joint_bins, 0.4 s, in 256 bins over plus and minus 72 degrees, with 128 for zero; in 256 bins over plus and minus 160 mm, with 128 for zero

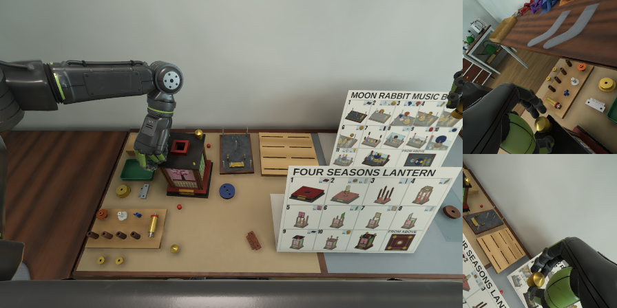R joints 95 95 -59 115 106 -85 1, 352 -397 456, 0 0 -100, 92 40 0, 18, tips 15 28 124, 25 60 125, 5 61 125, -10 43 56, -22 42 51. L joints 95 32 -110 89 112 -105 -152, 409 206 214, 0 -1 -100, 89 -45 0, 36, tips 15 -21 124, 24 -72 125, 6 -73 125, -10 -41 61, -21 -39 57. Torso joints 475. Base. Head 0 55. Camera 94 -3 682, 57 0 -82, 0 -100 0

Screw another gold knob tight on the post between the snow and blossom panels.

128 128 128 128 128 128 128 7 128 128 128 128 128 128 128 128 128 128 128 128 128 128 128 126 145 132 125 151 153 183 98 128 128 128 128 128 128 128 128 128 128 128 130 128 129 129 127 128 128 128 128 128
